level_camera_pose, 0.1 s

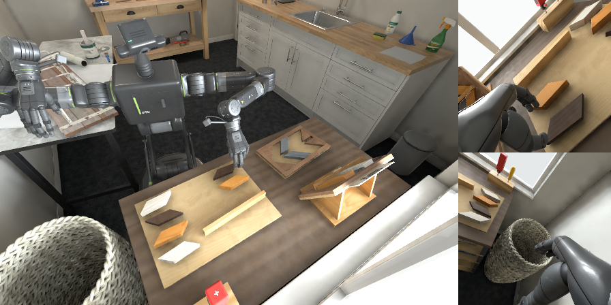R -578 479 571, 0 100 0, 26 0 -97, 96, tips 15 -12 123, 21 106 124, 4 106 125, -13 107 122, -28 104 102. L 39 709 614, 0 100 0, -38 0 93, 47, tips 15 -16 124, 23 -78 126, 6 -77 125, -10 -40 66, -21 -39 59. Base. Camera 794, 2 73 68, 100 -3 0
R356620393500600500526500403096t500500500i500500500m500500500r500500500l500500500 L510677404500600500462500593047t500500500i500500500m500500500r500500500l500500500 B500500500

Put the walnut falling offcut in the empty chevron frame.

R355620393 L501680401500600500456500590047
